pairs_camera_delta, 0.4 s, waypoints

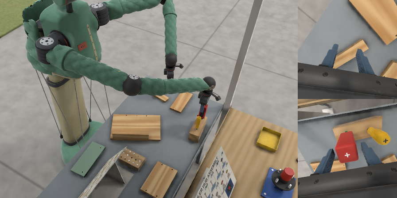R 361 53 1937, -1 71 71, -43 64 -64, 65. L 154 -133 2224, -2 71 70, 1 70 -71, 45. Base. Camera 1612, 2 -71 -71

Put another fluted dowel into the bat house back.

R: position x=-60 y=-25 z=-34 rotation rx=-0.3 ry=+6.1 rz=+6.1 | L: position x=+0 y=-1 z=+0 rotation rx=-0.1 ry=+0.0 rz=+0.0 | base forward=+0 left=+0 turn_left=+0.0
